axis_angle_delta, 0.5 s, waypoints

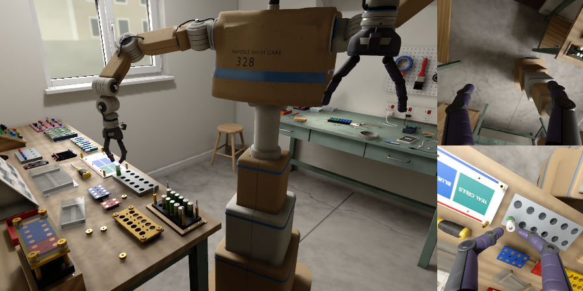R 255 -572 892, 0 0 -100, -8 100 0, 23, tips 0 -20 145, 0 20 146. L 362 303 1242, 0 0 -100, 0 -100 0, 126, tips 0 75 146, 0 -74 147. Base. Camera 1022 276 1371, -84 -40 -36, -43 90 0

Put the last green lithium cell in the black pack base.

right position: 0.0 0.2 -2.4; rotation: -0.51 -0.42 0.75 0.1; gripper: 2.2; thumb: 0.0 0.0 0.0; index: 0.0 0.0 0.0
left position: 0.0 0.0 0.0; rotation: -0.97 0.25 -0.05 0.1
base: 0.0 0.0 0.0
